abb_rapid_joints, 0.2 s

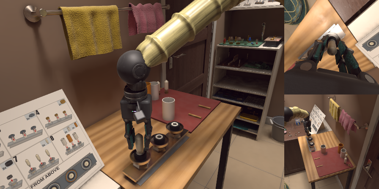R joints 136 -4 45 88 -32 -60 122, 715 181 954, 0 0 -100, 92 38 0, 36. Torso joints 500. Camera 444 556 1315, 50 -76 -41, -85 -53 -6
MoveAbsJ [135.7,-4.0,44.9,87.7,-32.1,-59.9,122.2], vmax, fine, tool0;
g_MoveTo 35.6;
Set_torso [499.9];

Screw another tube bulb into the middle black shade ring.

MoveAbsJ [136.8,-3.5,45.6,87.1,-31.6,-61.7,121.9], vmax, fine, tool0;
